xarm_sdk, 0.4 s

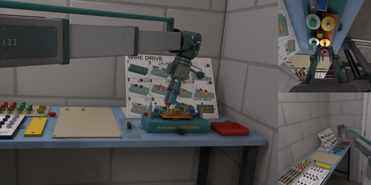R 589 -635 115, -5 25 -97, -98 -17 0, 24. Base. Camera -416 -306 331, 96 -20 -19, -19 -98 6
arm.set_servo_cartesian([588.5, -635.1, 114.8, 179.9, 14.9, -80.0])
arm.set_gripper_position(209)
base.move(0.0, 0.0, 0.0)

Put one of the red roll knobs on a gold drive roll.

arm.set_servo_cartesian([587.9, -635.8, 110.7, 179.9, 14.8, -80.0])
arm.set_gripper_position(157)
